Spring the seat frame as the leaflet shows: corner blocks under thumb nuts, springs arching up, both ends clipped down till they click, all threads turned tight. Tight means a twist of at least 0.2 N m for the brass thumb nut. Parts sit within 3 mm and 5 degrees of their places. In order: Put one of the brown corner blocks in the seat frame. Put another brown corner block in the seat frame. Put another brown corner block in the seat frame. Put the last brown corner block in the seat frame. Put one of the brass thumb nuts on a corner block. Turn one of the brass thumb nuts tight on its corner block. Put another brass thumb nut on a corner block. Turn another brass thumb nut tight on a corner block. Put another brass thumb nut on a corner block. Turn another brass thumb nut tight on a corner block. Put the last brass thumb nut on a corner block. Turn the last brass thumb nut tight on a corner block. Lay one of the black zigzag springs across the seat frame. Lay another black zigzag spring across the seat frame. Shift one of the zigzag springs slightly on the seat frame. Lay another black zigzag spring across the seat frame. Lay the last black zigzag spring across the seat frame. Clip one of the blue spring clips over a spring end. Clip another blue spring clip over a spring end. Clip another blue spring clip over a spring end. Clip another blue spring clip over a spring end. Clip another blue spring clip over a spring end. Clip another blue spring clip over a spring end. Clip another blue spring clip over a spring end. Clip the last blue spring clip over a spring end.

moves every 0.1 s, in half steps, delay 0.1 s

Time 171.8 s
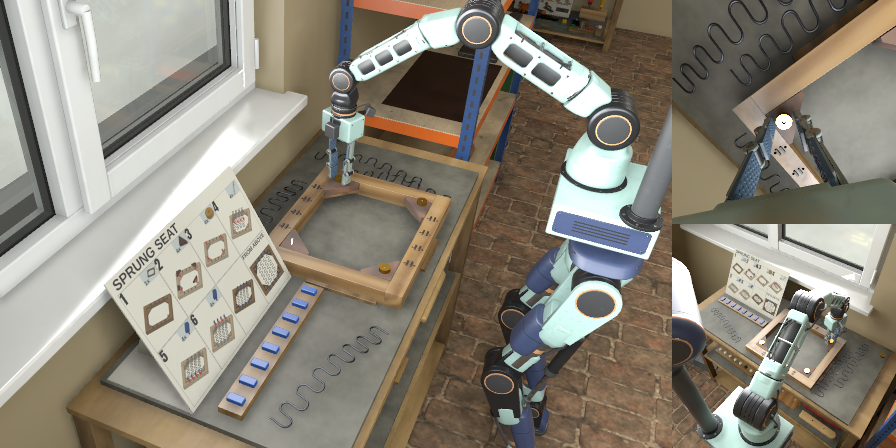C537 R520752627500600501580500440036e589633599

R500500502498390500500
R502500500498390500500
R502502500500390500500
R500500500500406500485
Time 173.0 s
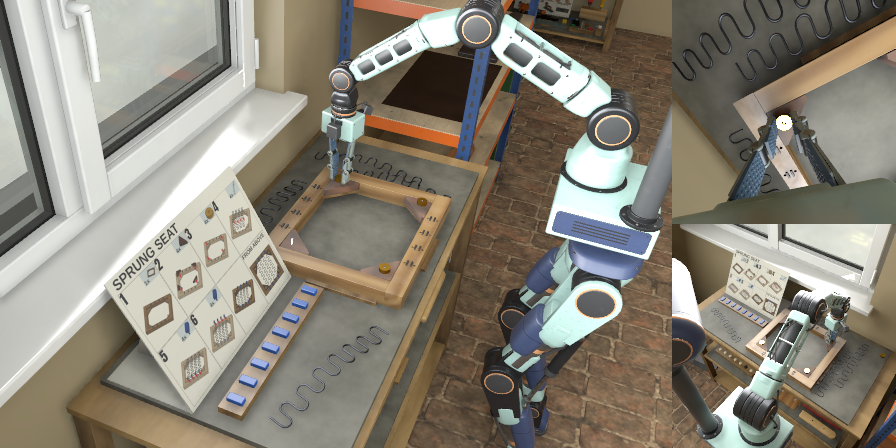C537 R521752627500600500569500427024e589634599

R499500498502608500500
R499500498502610500500
R499500498500610502500
R499500498500610502500
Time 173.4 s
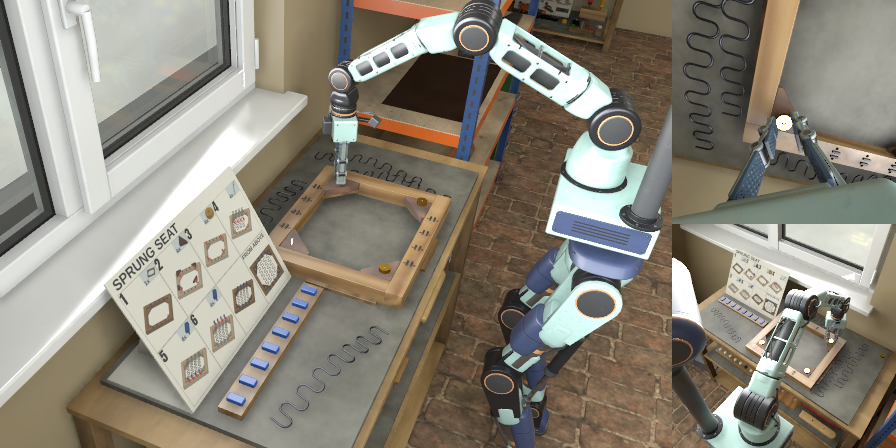C537 R521752627501600500503500400024e587635594

R499500498500608500500
R499500498500610500500e489512462
R499500498500610500500
R499500498500608500500
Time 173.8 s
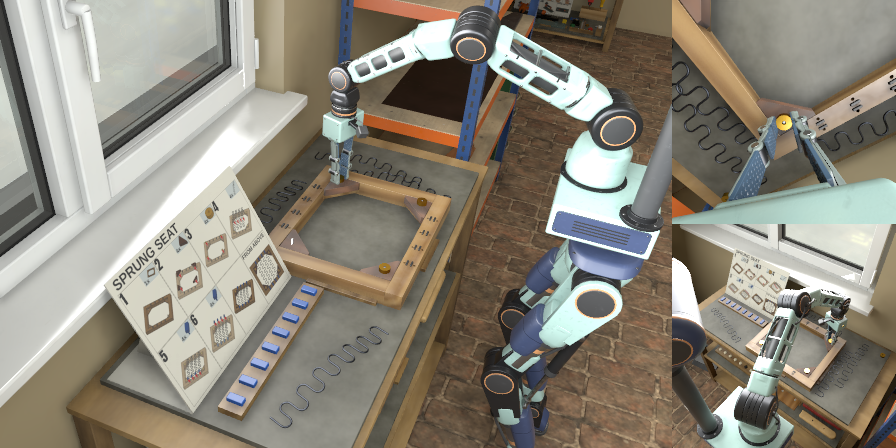C537 R521753627500600500428500431024e585637588

R499500498500610500500
R499500498500610500500
R499500498500608500500
R499500498500610500500
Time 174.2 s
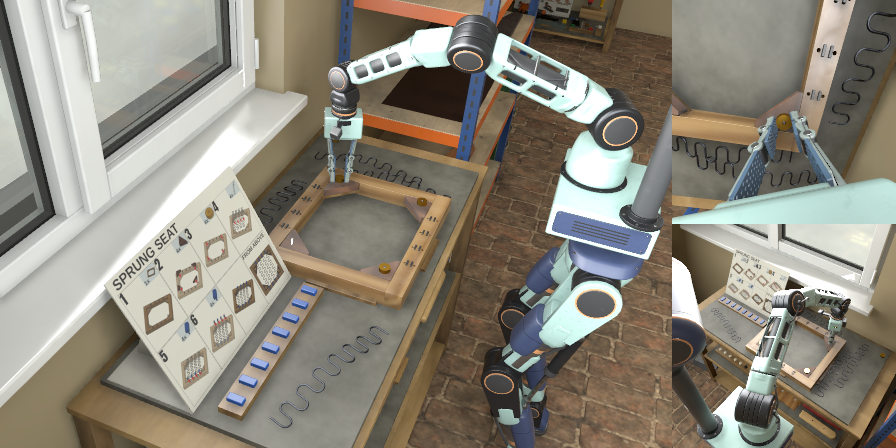C537 R521753627500600500400500507024e583639582

R499500498500610500500
R499500498500608500500e491522471
R499500498500608500500
R499500498500600500500
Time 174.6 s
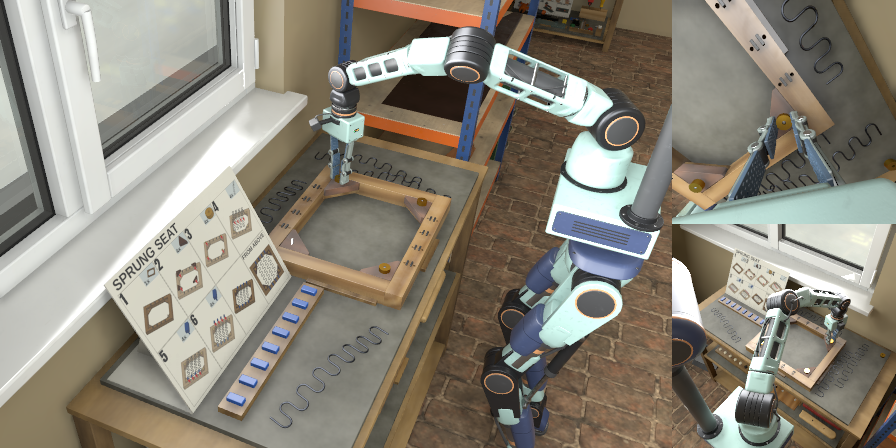C537 R521753627500600500447500585024e581644576

R499500496500562500500
R499500496500522500500
hold
hold
